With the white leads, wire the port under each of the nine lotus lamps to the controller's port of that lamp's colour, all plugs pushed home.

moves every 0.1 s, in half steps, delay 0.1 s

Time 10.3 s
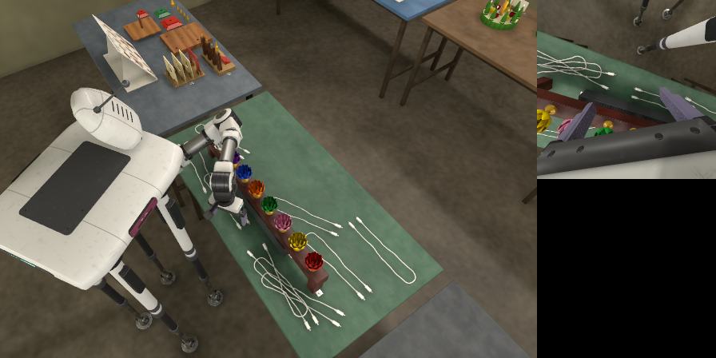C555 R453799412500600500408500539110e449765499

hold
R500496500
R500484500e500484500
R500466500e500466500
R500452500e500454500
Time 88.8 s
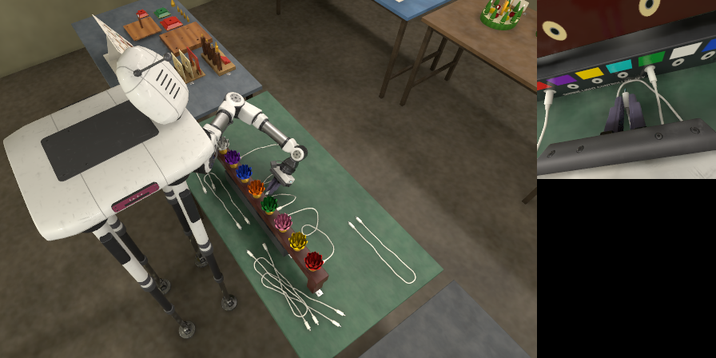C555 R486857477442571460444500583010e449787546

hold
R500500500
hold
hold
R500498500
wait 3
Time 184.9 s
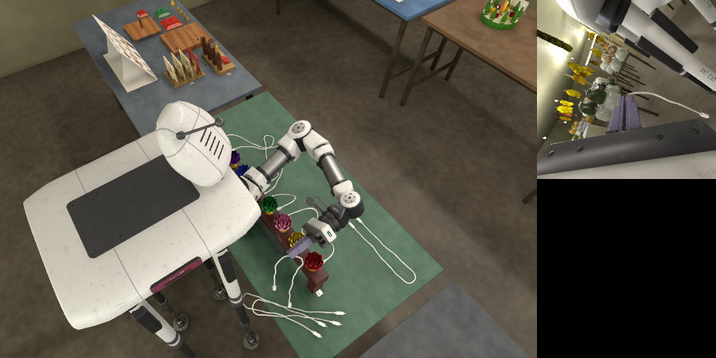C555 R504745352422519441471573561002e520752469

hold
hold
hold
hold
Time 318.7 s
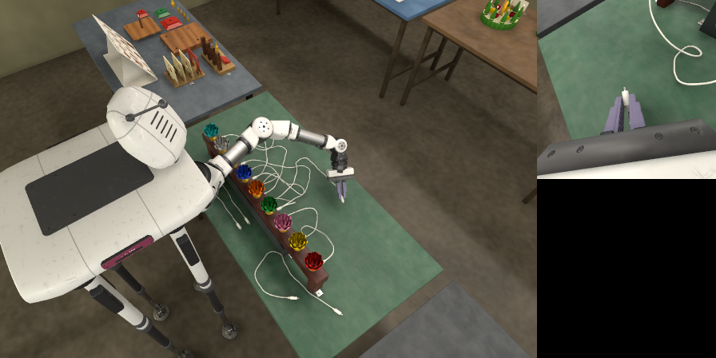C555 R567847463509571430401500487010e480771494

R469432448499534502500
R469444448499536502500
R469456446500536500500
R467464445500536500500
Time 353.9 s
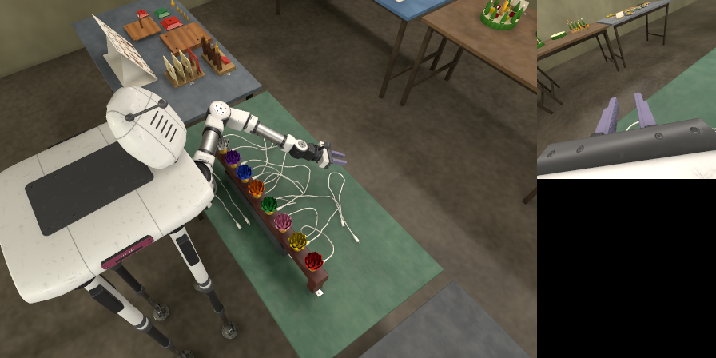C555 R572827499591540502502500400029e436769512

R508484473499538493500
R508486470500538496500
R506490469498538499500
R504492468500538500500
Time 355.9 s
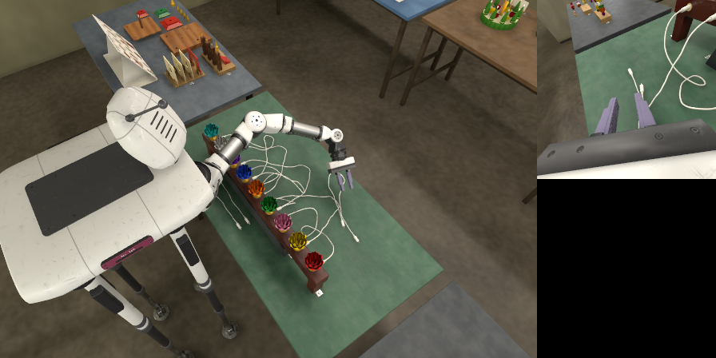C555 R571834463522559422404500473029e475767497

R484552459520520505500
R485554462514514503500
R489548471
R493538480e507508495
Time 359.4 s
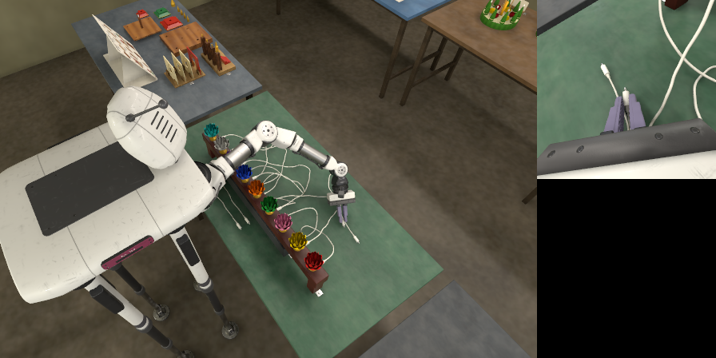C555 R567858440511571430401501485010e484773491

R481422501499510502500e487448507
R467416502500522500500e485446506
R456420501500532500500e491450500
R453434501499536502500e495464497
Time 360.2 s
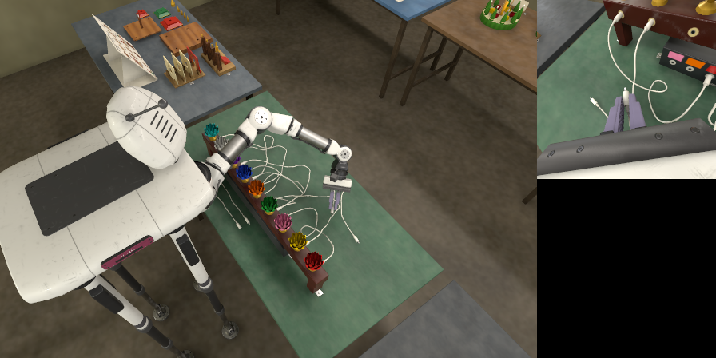C555 R552832440484571432403500523010e479755492

R449492501499538502500
R449500501500536500500
R447506500500536500500e506492494
R445514499500538500500
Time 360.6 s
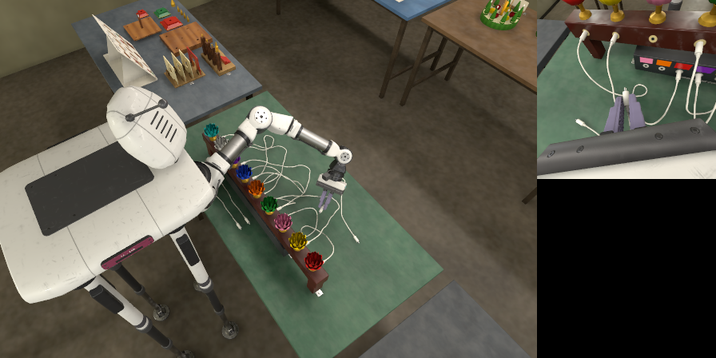C555 R540830440465571439413500549010e480754491

R445522499502538501500
R444532498502538501500
R441544494500536500500
R440558492500532500500
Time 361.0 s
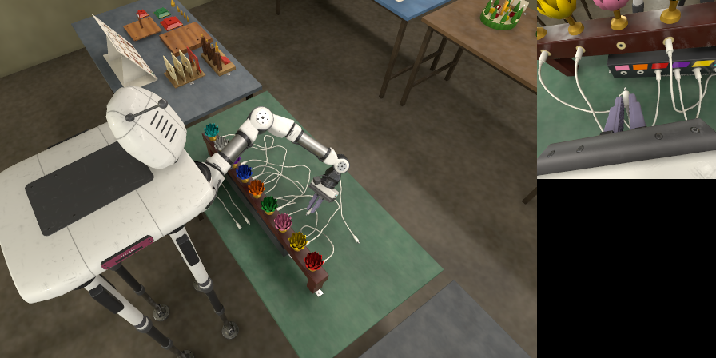C555 R528836439449571451430499572010e481754491

R443570491500528500500e507524499
R453568490500518500500e507524499
R465558489e503524502
R477544492e501518503
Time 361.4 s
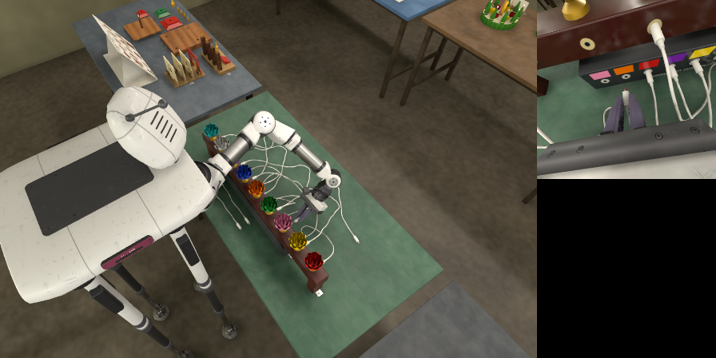C555 R517850437441571460443499582010e482759491

R485532494500500500500e502514501
R490522494e502512501
R493516496
R497508498
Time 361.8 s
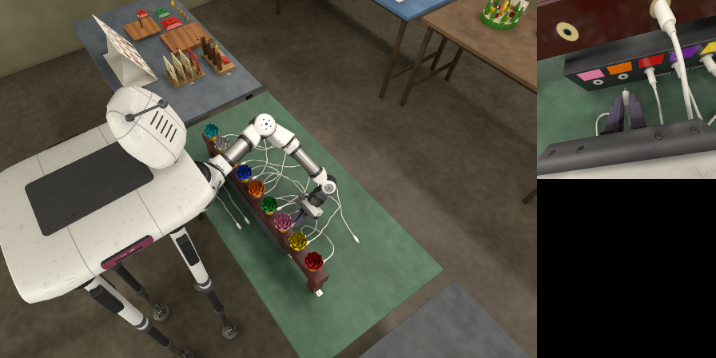C555 R514857435441571461444499583010e482763491

hold
R500500500
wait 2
R495494497499498502500
R488490493499496502500
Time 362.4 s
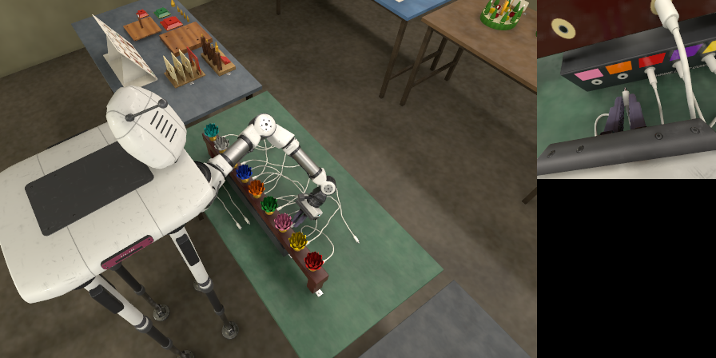C555 R513857435441571460443499582010e482763491

R484490491
R484494491499498502500
R488496493
R489500491
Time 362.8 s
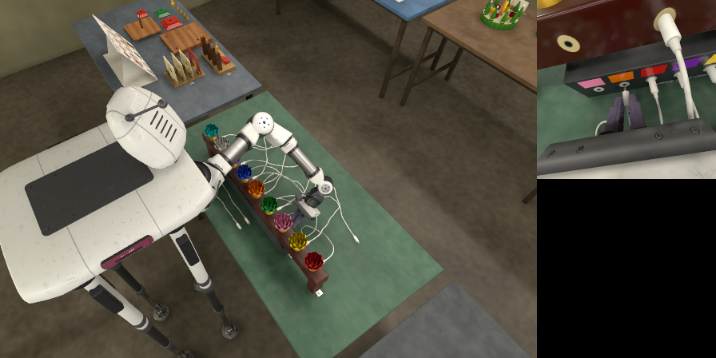C555 R510855433441570459442499581010e481762492

R489500491
R488500493
R485500489
R484500488
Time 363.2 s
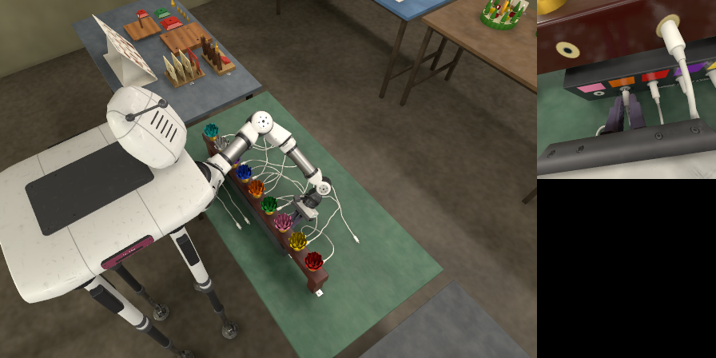C555 R509855432442570459441499581010e480761493

R480500486
R475500484
R471502482
R473502483
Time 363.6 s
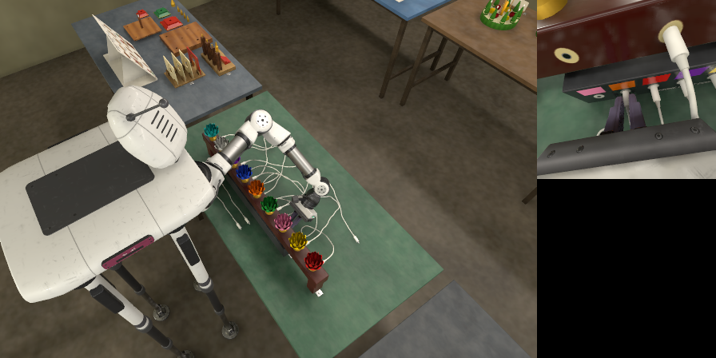C555 R507855432443571459441499581010e479760494

R473500483
R477500485
R484500488
R490500494
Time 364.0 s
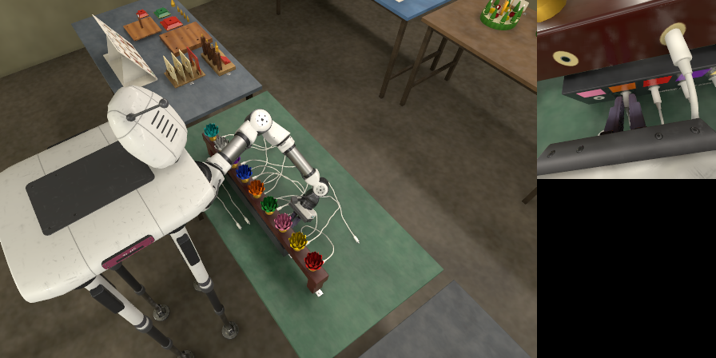C555 R507855431443572459441499581010e478760494

R497500498
R503500502e507504495
R505500503
R507500504
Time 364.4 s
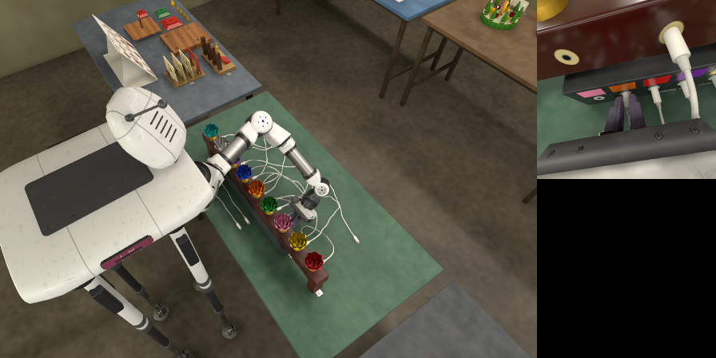C555 R507855431441570459442499581010e479761493

hold
hold
R500500500500500500500
hold
hold
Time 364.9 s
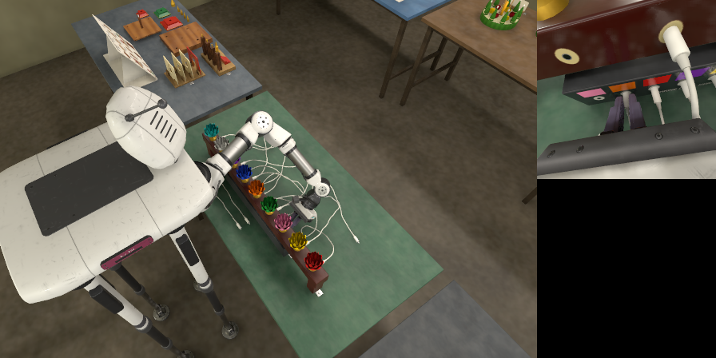C555 R507855431441569458442499581010e480762493

hold
R500500500
hold
hold
hold
R500500500500500500518
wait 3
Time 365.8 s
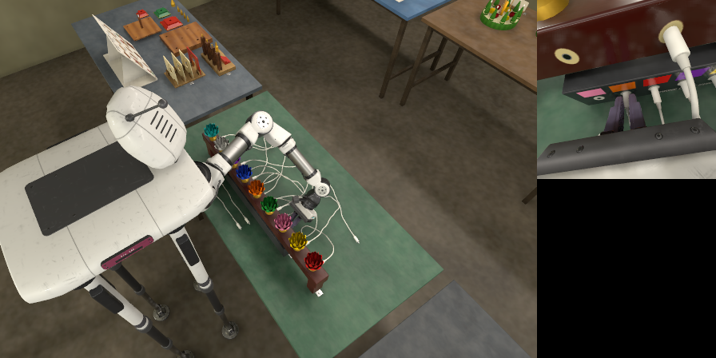C555 R507855431441569458442499581011e480762493

hold
hold
R502498501
R510492506
R519484511501498498500
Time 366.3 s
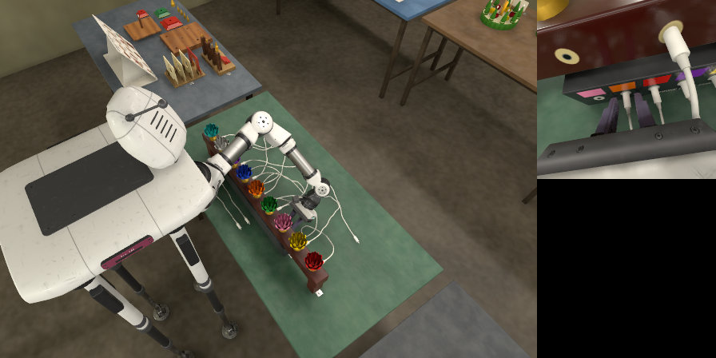C555 R507855431441569458442499581028e480762493

R527472513501494498500
R532462516498488499500
R541450516498480499500
R550440517499470497500e479470509
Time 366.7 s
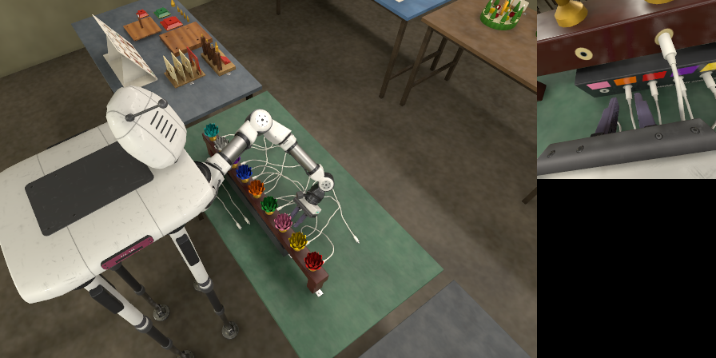C555 R512850434443570456438499578028e479759494

R559432517497466496500e474466510
R567426519495464497500e480472507
R573426518494462499500
R579430515494462499500
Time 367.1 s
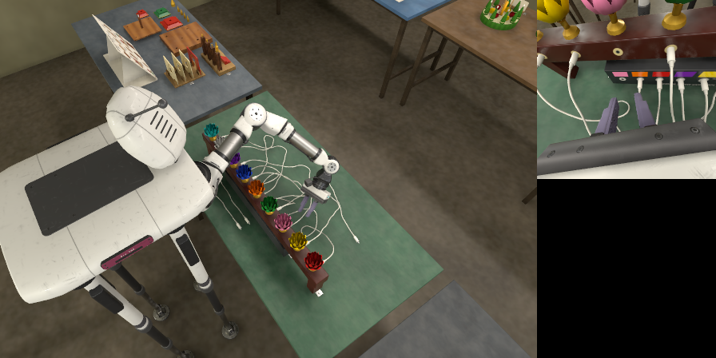C555 R527833439459570441419503558028e473752496

R578440512491462500500
R577446509491462500500e501496498
R579456506494462499500e506492494
R581464502497462498500e509494491
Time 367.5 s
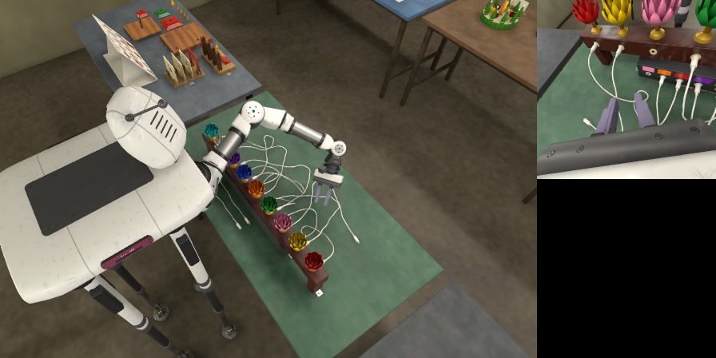C555 R542822441476566429407505536028e473751496

R582480498498462499500e515500490
R580498492502462501500
R571524485503462502500
R561548481505462503500
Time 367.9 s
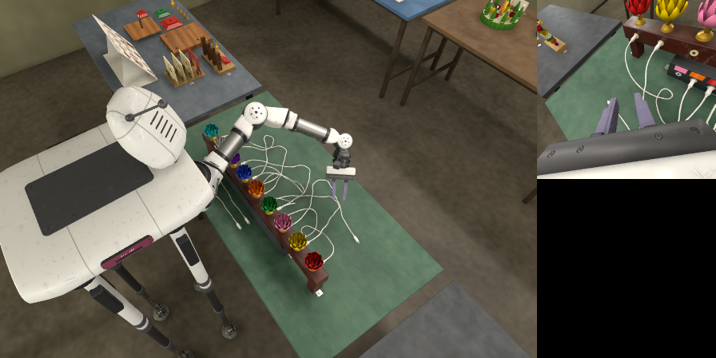C555 R559817441497566425401506509028e476751493

R550570480505462503500
R541584480504462505500e516520493
R532582479503462504500
R524576481503464504500
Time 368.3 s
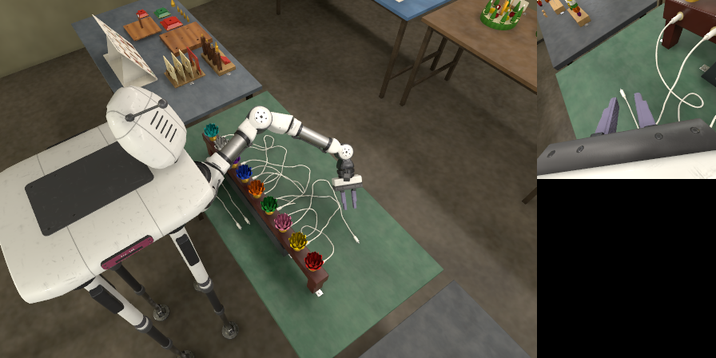C555 R571830437516569429402503481028e480755491

R518570485503470504500
R511562488503476504500
R506550490503486504500
R504538493502492501500
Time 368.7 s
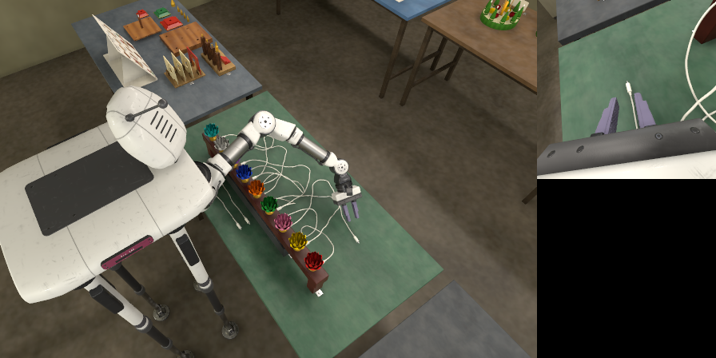C555 R575845434529570435409500459028e482759490

R503524495
R500516496
R501510498
hold
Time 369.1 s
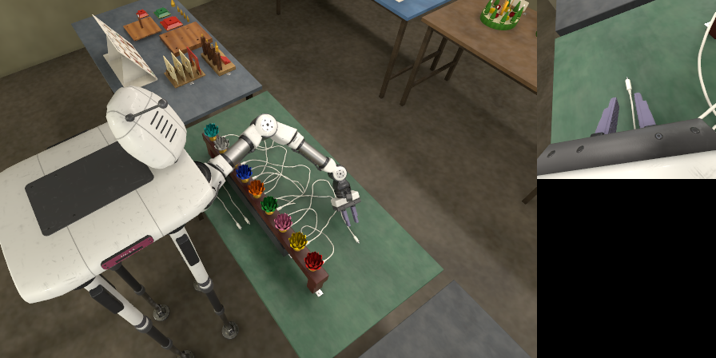C555 R576851433531571436410500456028e484762490

hold
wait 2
R502504492
R504508484
R507516472
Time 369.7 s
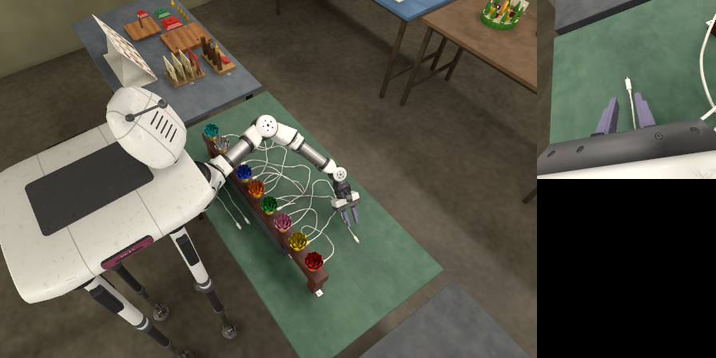C555 R576853431531571437410500456028e485763489

R511524465e524506477
R512528463e524512477
R510528469
R507526479
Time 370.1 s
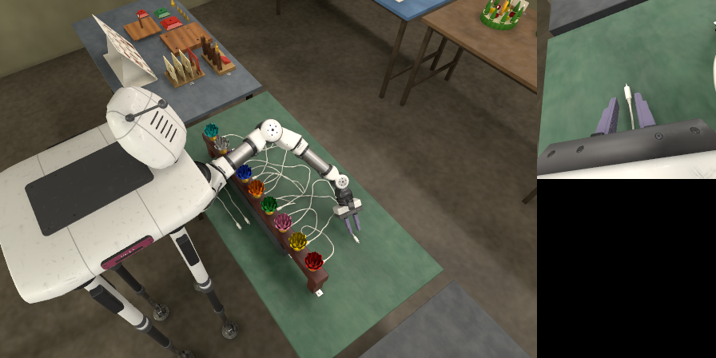C555 R578857425531571437410500456028e489765485

R506522485500498500500
R504518489
R503514495
R503508499
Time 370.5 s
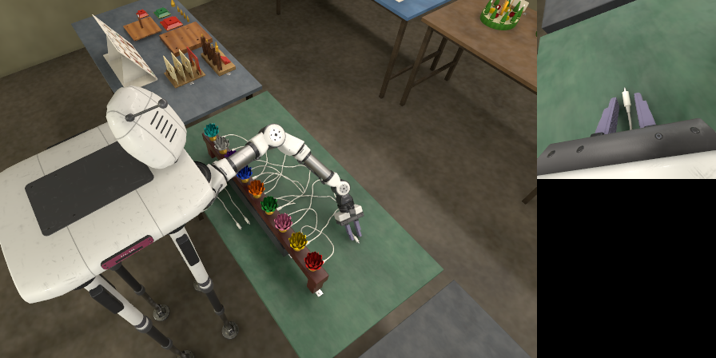C555 R580862422531571437410500456028e491769483

R501504498
R501502498500500500472
hold
hold
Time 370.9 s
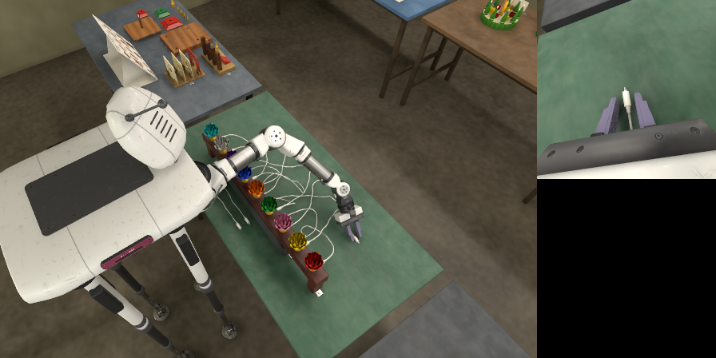C555 R580863421531571437410500456028e492770483

hold
hold
hold
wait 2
R498492499
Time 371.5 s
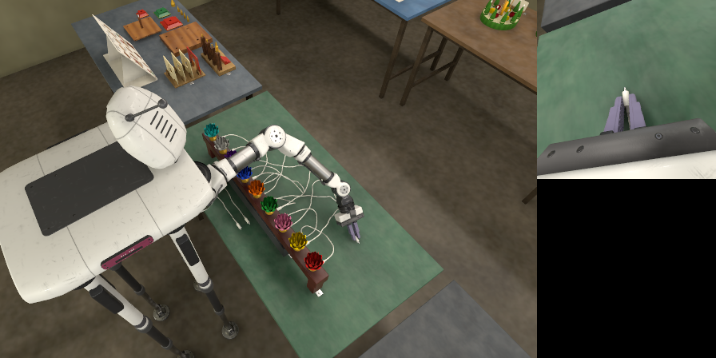C555 R580863421531571437410500456010e492770483

R498480499
R498464503497502498500
R493452508493506496500
R485438514486512492500
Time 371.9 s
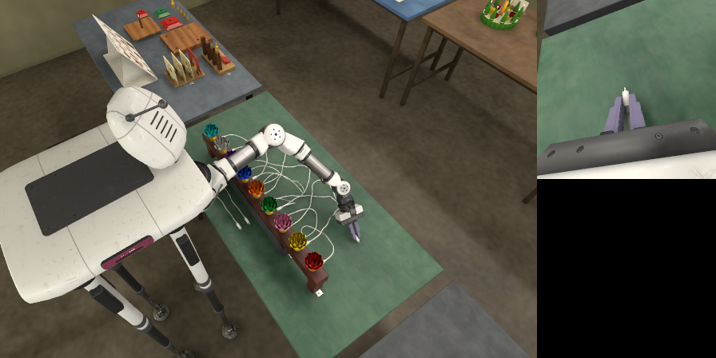C555 R580859421531570436410500456010e491768484

R478424520481518489500
R469416526481524489500e458500538
R462410531483528490500
R454408536483528493500
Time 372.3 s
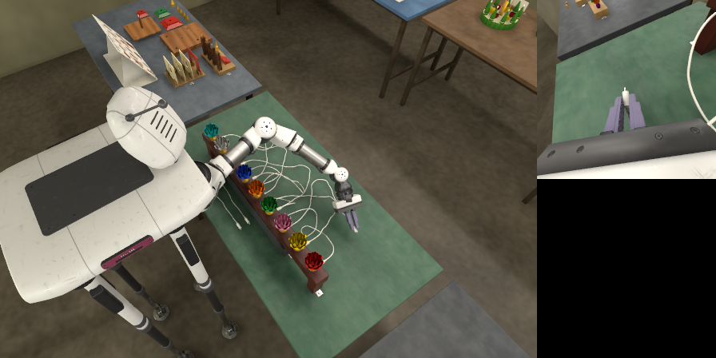C555 R575843425527560425405502468010e482767492

R450412541487528495500
R443418544489530496500
R435424546490534497500e468474516
R427434548493536496500
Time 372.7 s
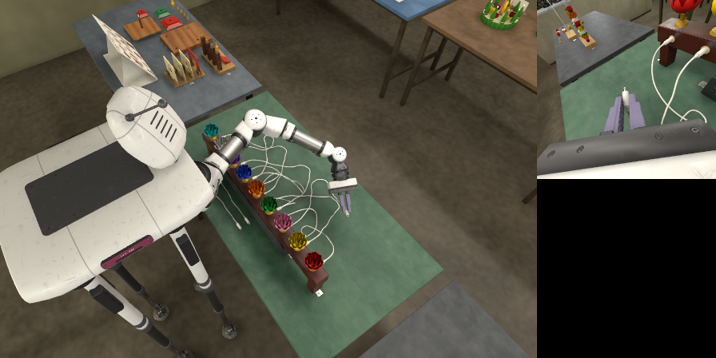C555 R564824434513551415401505488010e473764498

R420444552497536498500
R413458552498536499500
R409468552503538499500e471476511
R408482549504538500500e473472508
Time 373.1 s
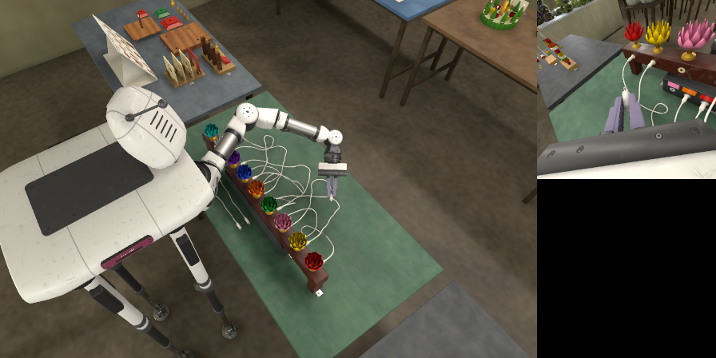C555 R547812444492548413401507513010e466759502

R412494547507538499500e475478507
R414508543508538498500e477486508
R416516540508538498500e478486506
R415528537511536497500e475486507
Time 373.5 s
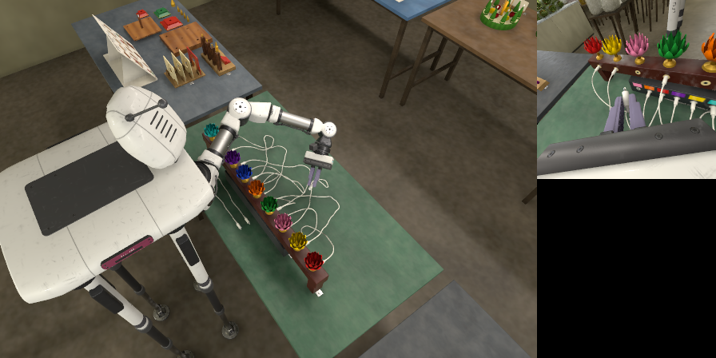C555 R528810454470552420409508540010e459755504

R413536536514536496500e473488508
R420542533514536496500e474488506
R429546529515534494500e479490504
R438546525516532493500e482490504
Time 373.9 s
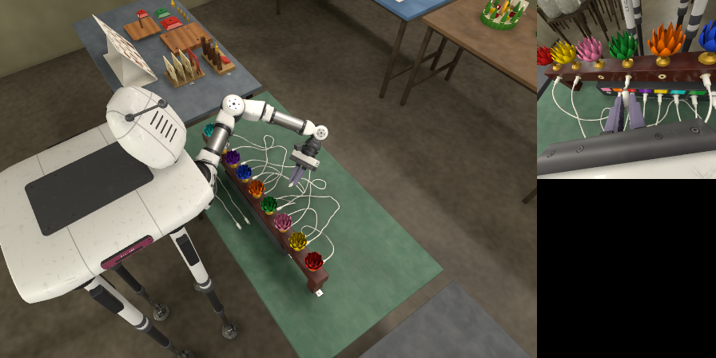C555 R509816461452559435423506563010e453752505

R446544522516530493500e487492502
R453544517513526493500e487494502
R457544510510520494500
R466536504507512495500
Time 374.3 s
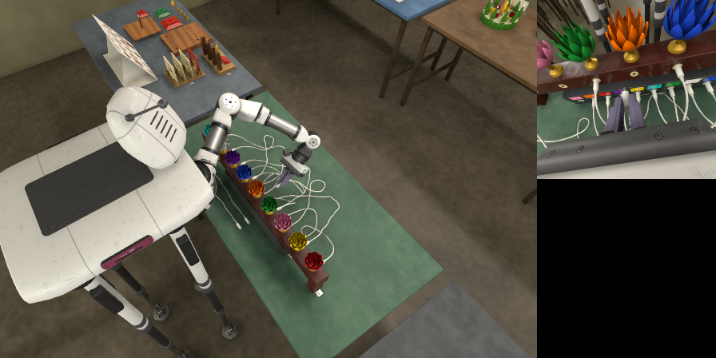C555 R496827466442568456440501580010e449751506

R476528498506506497500
R484518496
R490512497
R494506499
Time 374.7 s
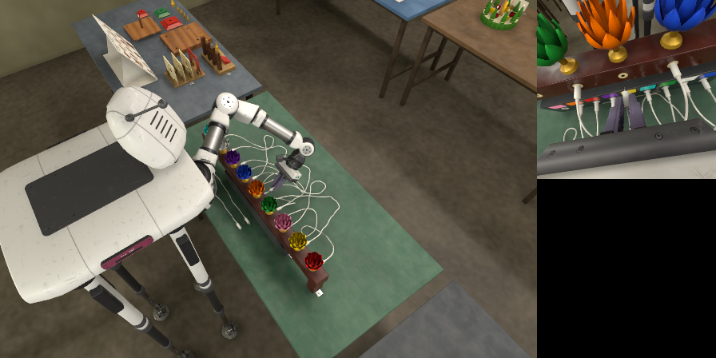C555 R491832466442571461444500583010e447751507

hold
hold
hold
R496500495
R491500492501500498500
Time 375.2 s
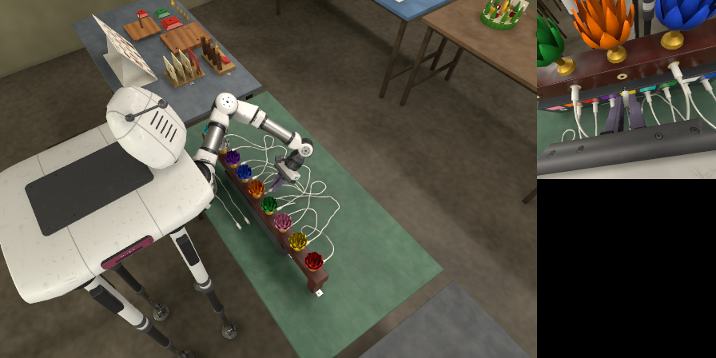C555 R490833465442571460444499583010e447751507

R488498493
R486498492
R488498493500498500500
R488498493
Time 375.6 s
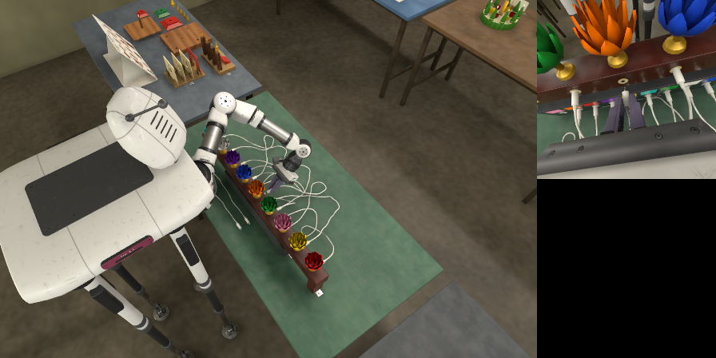C555 R488833464442572461444500583010e445750507

R489500491
R489500491e494490499
R489500491
R486500492500500500500
